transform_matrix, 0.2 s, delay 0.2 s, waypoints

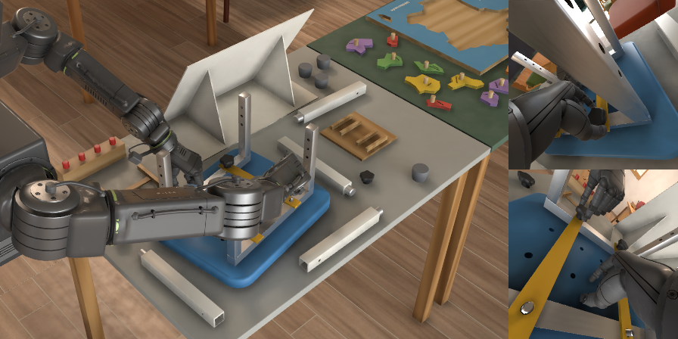R 587 -102 43, 0 0 -100, 10 100 0, 15, tips 12 18 105, 13 55 106, 5 36 62, -8 34 55, -18 33 50. L 494 22 79, 0 0 -100, -55 83 0, 21, tips 13 -16 105, 13 -61 106, 6 -37 63, -9 -34 55, -18 -33 50. Base. Camera -219 -962 1203, 51 55 -66, 74 -68 1
right matrix: -0.995 0.098 0.003 0.587 0.098 0.995 0.005 -0.102 -0.002 0.005 -1.000 0.043; gripper: 0.015; thumb: 0.012 0.018 0.105; index: 0.013 0.055 0.106; middle: 0.005 0.036 0.062; ring: -0.008 0.034 0.055; little: -0.018 0.033 0.050
left matrix: -0.834 -0.552 -0.001 0.494 -0.552 0.834 -0.002 0.022 0.002 -0.001 -1.000 0.079; gripper: 0.021; thumb: 0.013 -0.016 0.105; index: 0.013 -0.061 0.106; middle: 0.006 -0.037 0.063; ring: -0.009 -0.034 0.055; little: -0.018 -0.033 0.050
base: 0.000 0.000 0.000

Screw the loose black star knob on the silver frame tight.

right matrix: -0.995 0.096 0.002 0.586 0.096 0.995 0.003 -0.105 -0.001 0.003 -1.000 0.033; gripper: 0.023; thumb: 0.012 0.013 0.106; index: 0.013 0.060 0.107
left matrix: -0.911 -0.412 -0.002 0.495 -0.412 0.911 -0.002 0.022 0.003 -0.001 -1.000 0.078; gripper: 0.002; thumb: 0.016 -0.044 0.096; index: 0.017 -0.033 0.095; middle: 0.006 -0.037 0.060; ring: -0.009 -0.034 0.052; little: -0.018 -0.033 0.048
base: 0.000 0.000 -0.001
